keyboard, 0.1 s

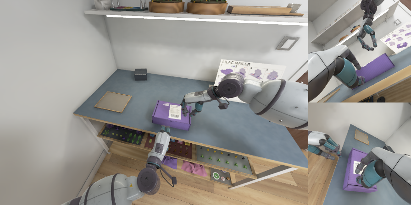R 195 485 400, -2 100 -3, -85 0 52, 6, tips 19 45 152, 33 71 155, 4 72 156. L 66 563 324, 21 57 79, -16 82 -55, 14, tips 21 -34 153, 23 -83 155, 9 -54 93. Base. Head 0 45. Camera 1447, 0 71 71, 100 0 0

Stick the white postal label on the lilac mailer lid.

R> d14 r4 s3 e4 z9 L> a10 r8 w1 z4 thumb 0 1 0
